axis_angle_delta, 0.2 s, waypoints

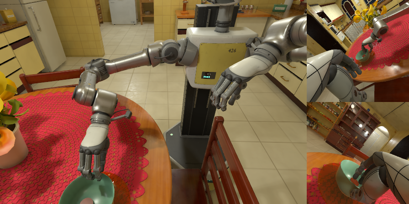R 626 -473 84, 44 -2 -90, 90 -5 44, 24, tips 15 29 134, 25 71 135, 4 68 135, -11 68 131. L 491 -92 263, 10 -17 -98, -47 86 -20, 43, tips 14 -21 134, 25 -80 136, 7 -81 135, -11 -81 132. Camera 909 -280 564, -80 -5 -59, -5 100 -2

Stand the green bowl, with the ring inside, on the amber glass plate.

right position: -1.1 0.0 3.5; rotation: 0.10 -0.24 0.97 0.6; gripper: 4.2; thumb: -0.2 -1.0 0.0; index: 0.0 1.0 0.0; middle: 0.1 1.2 0.0; ring: 0.0 1.2 0.0
left position: 0.0 0.0 0.0; rotation: 0.26 0.97 0.00 0.7; gripper: 4.4; thumb: 0.0 0.1 0.0; index: 0.0 0.1 0.0; middle: 0.0 0.0 0.0; ring: 0.0 0.0 0.0
